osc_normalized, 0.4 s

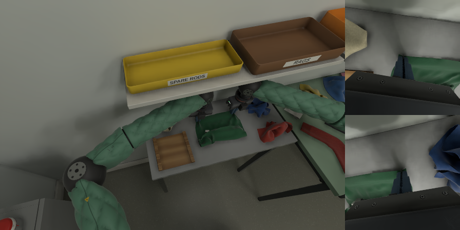R 810 -183 19, 3 3 -100, 9 -100 -3, 3. L 808 10 17, 3 -2 -100, -8 -100 2, 3. Base. Camera 417 211 748, 52 -9 -85, -21 -98 -3

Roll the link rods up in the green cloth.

[-0.031, 0.007, 0.063, 0.060, -0.061, 0.249, 1.00, -0.034, -0.010, 0.063, -0.060, -0.078, -0.242, 1.00, 0.000, 0.000, 0.000]
